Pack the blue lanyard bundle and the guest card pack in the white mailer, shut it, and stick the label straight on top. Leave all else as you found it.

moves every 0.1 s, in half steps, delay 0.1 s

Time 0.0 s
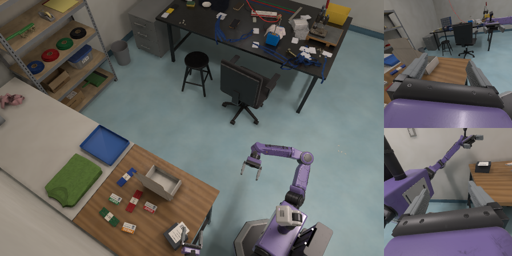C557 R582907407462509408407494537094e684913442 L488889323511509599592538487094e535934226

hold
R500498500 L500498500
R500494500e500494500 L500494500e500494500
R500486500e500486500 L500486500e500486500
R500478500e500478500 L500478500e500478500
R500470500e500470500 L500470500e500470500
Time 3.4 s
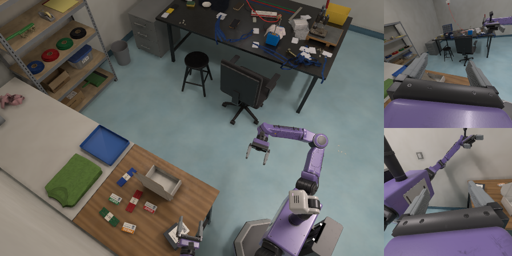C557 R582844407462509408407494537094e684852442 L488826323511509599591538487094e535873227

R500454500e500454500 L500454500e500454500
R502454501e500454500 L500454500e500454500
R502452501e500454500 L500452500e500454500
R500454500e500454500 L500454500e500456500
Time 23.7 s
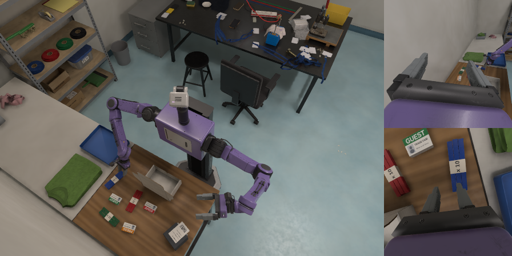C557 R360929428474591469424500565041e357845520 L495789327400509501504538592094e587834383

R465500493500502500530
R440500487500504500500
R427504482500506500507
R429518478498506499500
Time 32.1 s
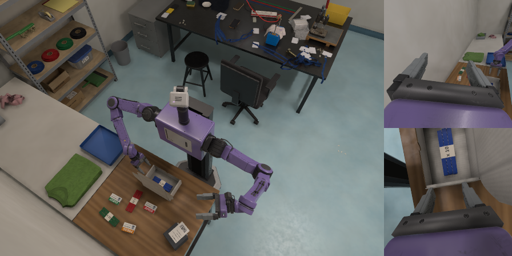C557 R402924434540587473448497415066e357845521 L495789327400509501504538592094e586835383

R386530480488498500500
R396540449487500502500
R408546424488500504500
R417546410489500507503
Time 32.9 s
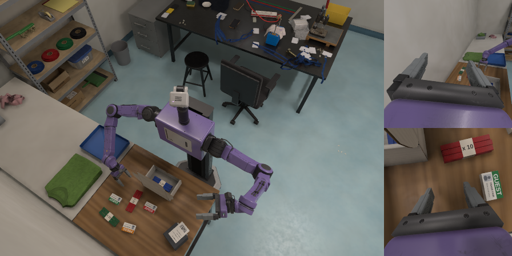C557 R366936413539584463450486415073e355853511 L495789327400509501504538592094e587834383

R416478407508496491500
R421470410512494488500
R438478413513494487500
R458492419512494488500
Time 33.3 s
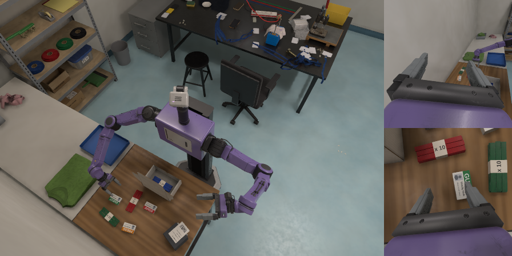C557 R351933396546583469452494413078e354859490 L495789327400509501504538592094e587834383

R490514440
R510526464
R517524487502500501500
hold
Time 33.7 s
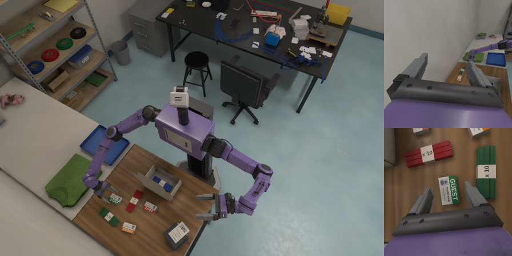C557 R349935386551582473454500411078e358862471 L495789327400509501504538592094e587834383

hold
R500502500
hold
R500504500
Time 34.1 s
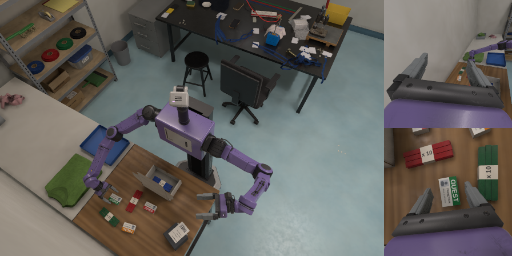C557 R349936386550582473453500412078e359862470 L495789327400509501504538592094e587834383

R502522501
R503544502500500500492
R503556502
R502552501
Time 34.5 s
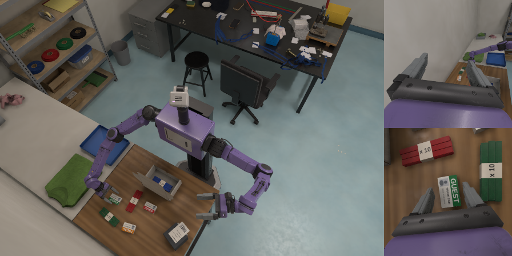C557 R350941386550582473453500411070e360864469 L495789327400509501504538592094e587834383

R500534500
hold
hold
R500502500502500501479
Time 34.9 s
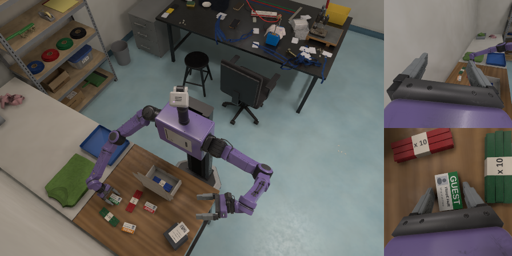C557 R350946386551582473453500411070e363867466 L495789327400509501504538592094e587834383

hold
R500502500
hold
R500498500
R499480502500500500495
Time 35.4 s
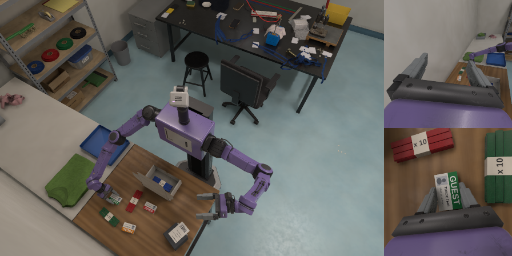C557 R350946386550582474453500411054e363867465 L495789327400509501504538592094e587834383

R499458502
R492432505
R489420507
R488426509
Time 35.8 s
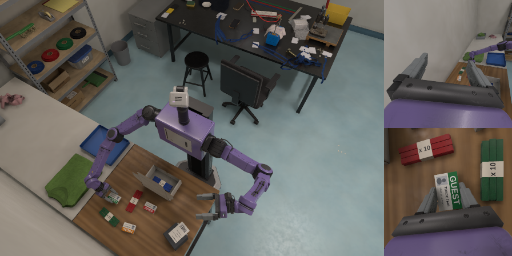C557 R349938386550583474453500412054e360864469 L495789327400509501504538592094e587834383

R490444505
R493470503
hold
R500498500
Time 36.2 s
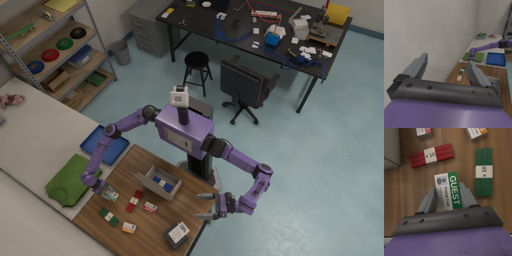C557 R347929387550582474453500411054e357859473 L495789327400509501504538592094e587834383

hold
hold
B496500500
B485500501
B470500502
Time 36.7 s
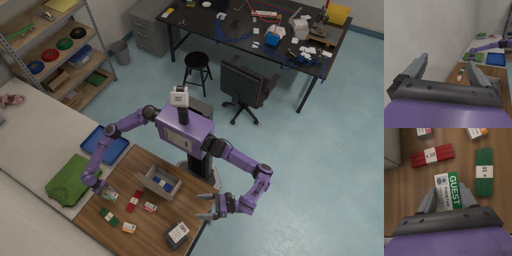C557 R348929388550582474454500411054e357859473 L495790327400509501504538592094e587834384

B455500503
B446500504
B442500504
B445500504
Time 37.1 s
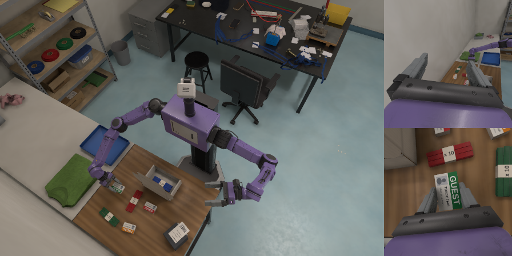C557 R359929404551582474454500411054e366859487 L507789345400509500504538592094e596834399

B453500503
B466500503
B482500501
hold
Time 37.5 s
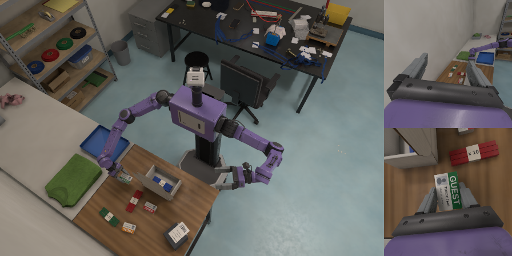C557 R369929417551582474455500411054e376859503 L518789360400508499503538592094e608834417

hold
hold
hold
hold
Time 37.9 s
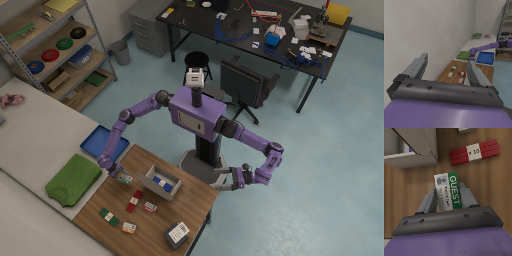C557 R369930417551582475455500411054e377859503 L517790359400509499503538593094e608834418

hold
hold
hold
R504494521502504501500
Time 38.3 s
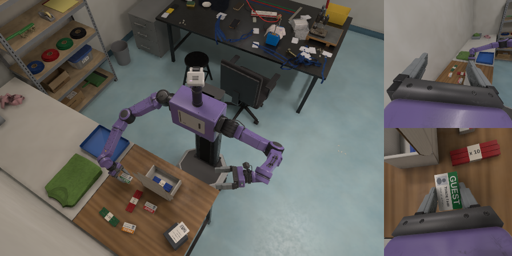C557 R369929418551582474455500411054e377859504 L518789360400509499503538592094e608834418

R513484548503510502500
R538480572506516501500
R566480580509518501500
R595486571509518501500
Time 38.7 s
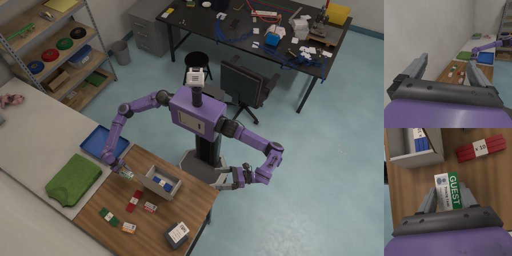C557 R372927425548584473450501413054e374857514 L518789360400509500503538592094e608834418

R611490553507514500500
R622492518
R623492486501502498500
R622492457497498498500
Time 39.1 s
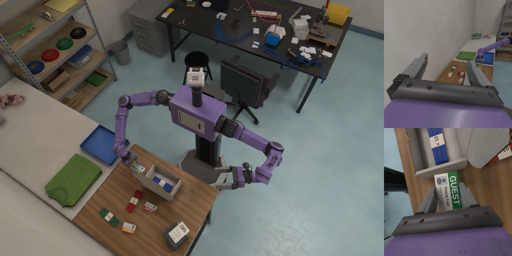C557 R390925435545585473442504419054e373853529 L518789360400509500503538592094e608834418

R618492440494494499500e506528448
R614492431492492498500e511534436
R611494432492492498500
R603512438492494498500
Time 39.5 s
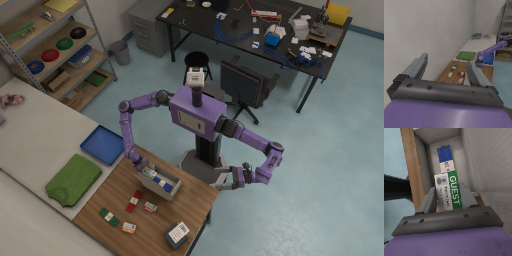C557 R415924423547584472445503417054e374857521 L518789360400509499503538592094e608834418

R590536447494494499500
R565566462
R541584475498498499500
R519580488
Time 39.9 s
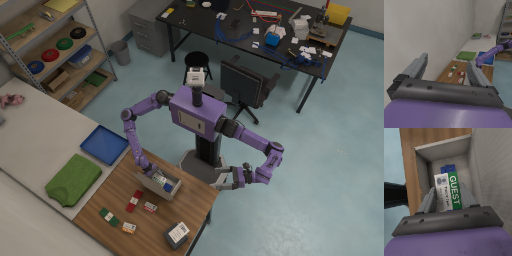C557 R430931414549582471448501415054e378864508 L518789360400509499503538592094e608834418

R508564495
R500536500
R501516503500500500515
R499504502
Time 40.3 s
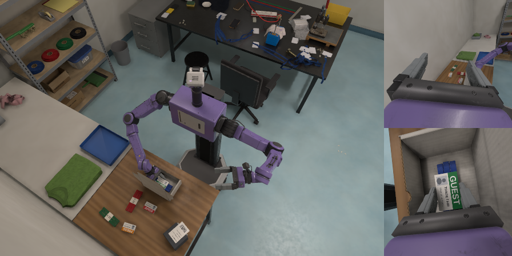C557 R432942413549582471448500415054e381869505 L518789360400509499503538592094e608834418

hold
hold
hold
hold
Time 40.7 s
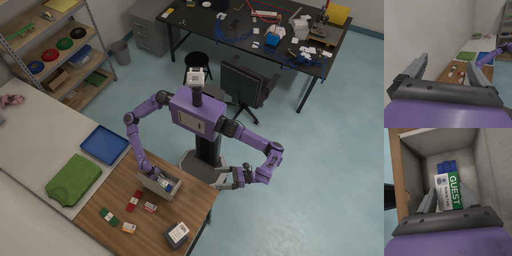C557 R432942413549582471448501415068e381869505 L518789360400509499503538592094e608834418

R500500500
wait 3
L493496503498500503500
L485490505497502510500
L473486507492502516500
L463480508491502523500
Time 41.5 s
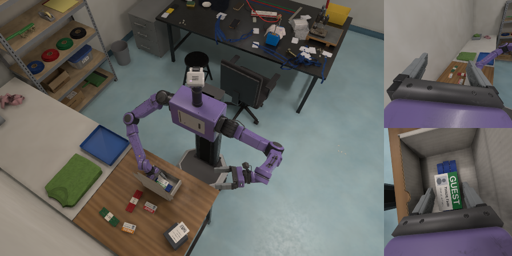C557 R432942413549582471448501415069e381869505 L517789360400506500502539592094e608834418

L455476508490500529500
L449476507489496533500
L446480500490488536500
L448488490491482534500
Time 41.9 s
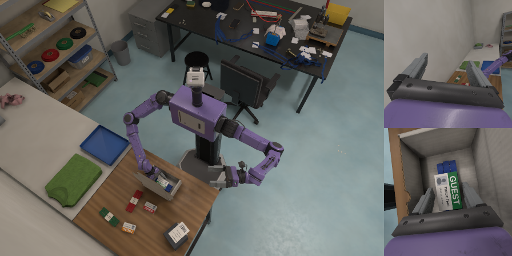C557 R432942413549582471448501415069e381869505 L509785362401490500495545589094e608835418

L450502479496474530500
L451522468500466523500
L453544462505458515500e502506501
Re501506503 L459570456510452503500e502500504
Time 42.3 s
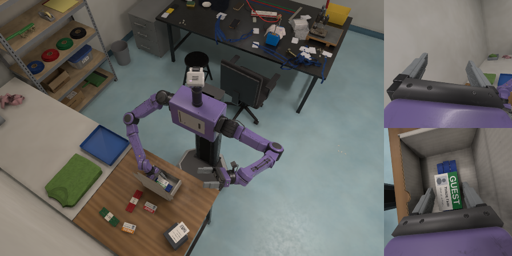C557 R432942413549582471448501415069e381869505 L499784358406470486473545585094e608835417

L462594458512450491500e501500503
L465622460516450477500e499500502
L470642472519454465500e498500499
L479648488519462458500e500502500
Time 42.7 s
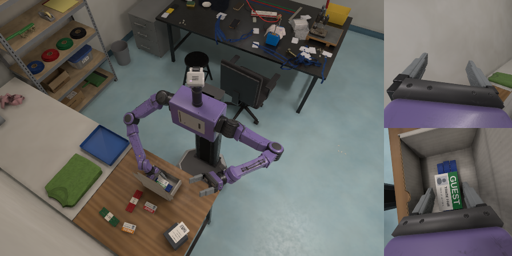C557 R432942413549582471448501415069e382870505 L492800351413475457450540577094e608836418

L487650502519470453500
L494642513519478453500
L498626522518484455500
L502604524517490461500
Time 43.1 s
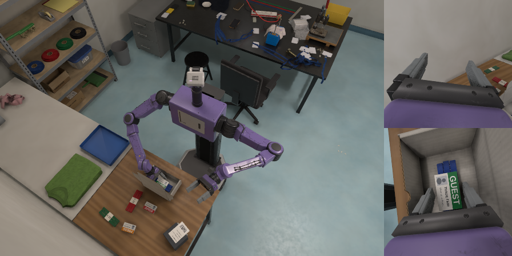C557 R432942413549582471448501415069e382870505 L489827350421504438447546571094e608836418

L504578524512494468500
L504550516508498479500
L501526510504500489500
L501510503
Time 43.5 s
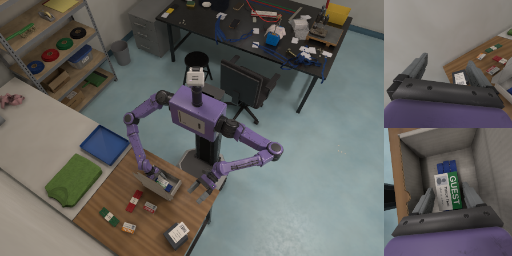C557 R432942413549582471448501415069e382870505 L490843354428525436454551572094e608837418

hold
hold
L500498500
hold
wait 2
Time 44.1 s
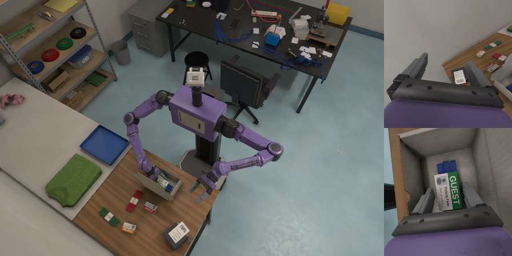C557 R432942413549582471448501415069e382870505 L490844355428527436455551573094e608837418

L499504495500498496500
L494512482502498489500
L488522469504498479500
L479532462507500469500
L467542459510502460500e443476435
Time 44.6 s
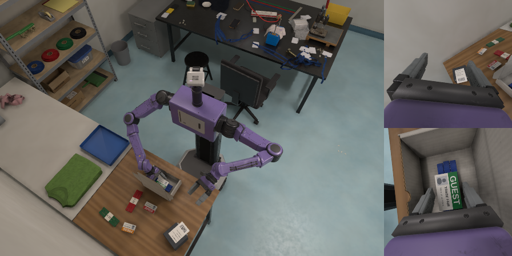C557 R432942413549582471448501415069e382870505 L489846352430532436457553573094e606835415

L452552464515506453500e425476427
L437562481522514448500e408484421
L420564505528524447500e393490421
L406566536534534451500e383504427
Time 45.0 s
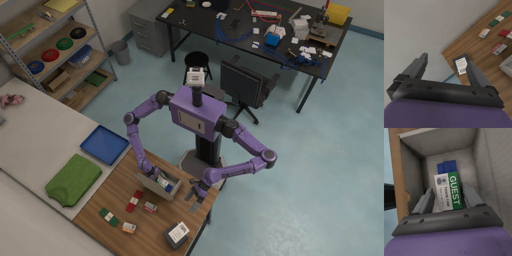C557 R432942413549582471448501415069e382870505 L481855345441556442476556579094e594831402

L396564568542544458500e377512437
L394558595547552465500e372524448
L399544612551556474500e378532462
L410530621550556483500e389536475
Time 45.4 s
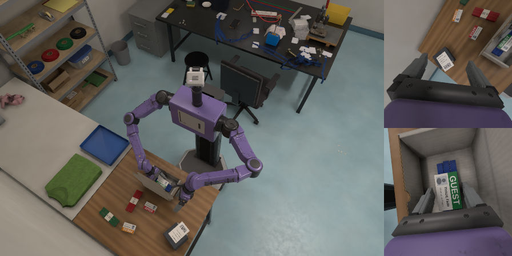C557 R432942413549582471448501415069e382870505 L463867356450583475513536592094e571832390

L426518614546552490500e406532485
L444508597537544497500e427530493
L462500571528532500500e450522498
L480498541518518501500e474518501
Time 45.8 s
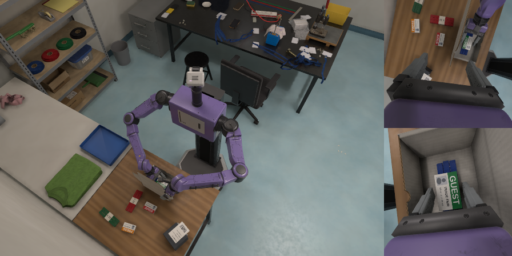C557 R432942413549582471448501415069e382870505 L448871377456588516546506589094e553838387

hold
hold
hold
hold
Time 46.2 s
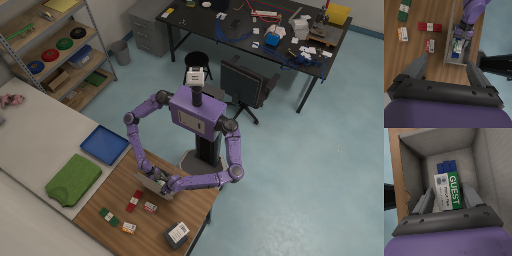C557 R432942413549582471448501415069e382870505 L445871382457586527553500585094e549841387

L500500500
R500492500 L496508502498500499460
R502476501499500502500 L488528509498500499460
R510466499495500504476 L475552518497500501460
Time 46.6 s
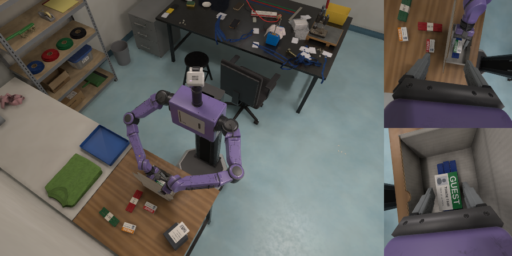C557 R432941413549582471448501415069e382870505 L445872382458587526552500585068e549841387

R529472499485500510500 L462576524499500502472
R549484497476500513460 L458582526500500500475
R562494498471500517474 L464572520
R565498497471500517480 L476550516496498502500
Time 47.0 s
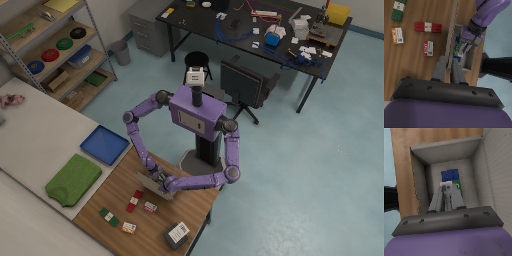C557 R438937413543582462448488415019e380868506 L439885386458587526553500585017e545846387

R561500500472500516500 L489526507489498507500
R552504506477500512500 L498510503481500512495
R538510511 L502500501474500517500
R521514515 L502498504467500520496
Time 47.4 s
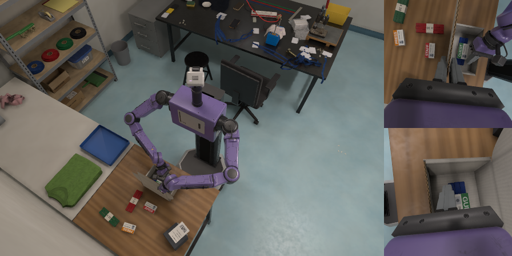C557 R449937413536578449450470419000e382872507 L436890387453586519552509585013e544849388

R508510510 L503500507463500522500
L504500505463500522500
L504500505462500524500e541518506
L504500505462500524500
